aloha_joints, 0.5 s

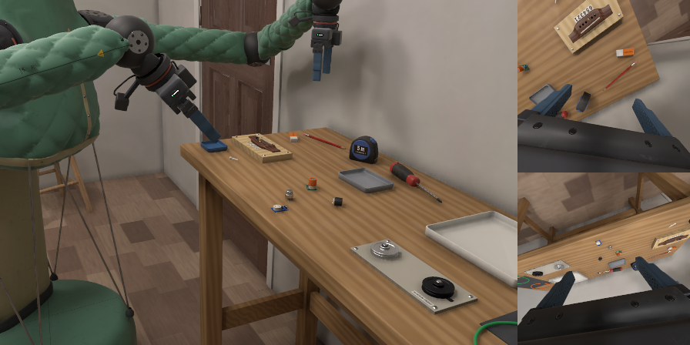R joints 77 73 -65 129 88 -63 16, 666 -275 1000, 45 46 -76, -66 75 6, 110. L joints 79 47 -57 102 87 -115 52, 775 277 1018, 0 0 -100, 0 100 0, 110. Torso joints 529. Camera 1084 -1211 1288, -29 89 -35, 95 32 3
[1.372, 0.814, -1.001, 1.782, 1.512, -2.010, 0.914, 1.00, 1.347, 1.278, -1.127, 2.252, 1.539, -1.093, 0.281, 1.00, 0.529]

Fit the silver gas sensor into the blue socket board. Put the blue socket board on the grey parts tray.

[1.441, 0.790, -1.112, 1.783, 1.546, -1.945, 0.768, 0.93, 1.344, 1.241, -1.137, 2.241, 1.497, -1.089, 0.303, 0.83, 0.527]
